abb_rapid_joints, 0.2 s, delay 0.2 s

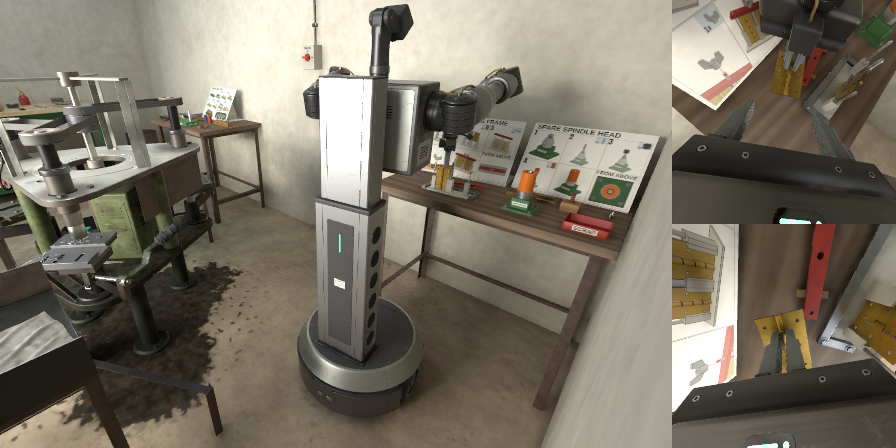R joints 102 14 -113 92 -70 11 57, 544 -120 882, 0 0 -100, -93 -36 0, 8. L joints 101 26 -111 118 -32 -13 -73, 502 0 943, 24 -62 -74, -94 -35 -1, 80. Torso joints 688. Base. Camera -1023 -542 1330, 75 49 -44, 55 -83 0
T_ROB_R: MoveAbsJ [101.9,13.6,-112.6,91.8,-69.8,11.0,57.0], vmax, fine, tool0;
T_ROB_R: g_MoveTo 7.6;
T_ROB_L: MoveAbsJ [101.1,25.9,-110.6,117.8,-32.0,-12.9,-73.1], vmax, fine, tool0;
T_ROB_L: g_MoveTo 79.5;
Set_torso [687.9];
Set_base [0.0,0.0,0.0];

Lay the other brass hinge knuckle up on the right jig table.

T_ROB_R: MoveAbsJ [100.0,13.0,-113.6,90.9,-68.4,9.3,56.9], vmax, fine, tool0;
T_ROB_R: g_MoveTo 0.0;
T_ROB_L: MoveAbsJ [95.5,21.5,-111.3,112.2,-29.4,-15.1,-76.6], vmax, fine, tool0;
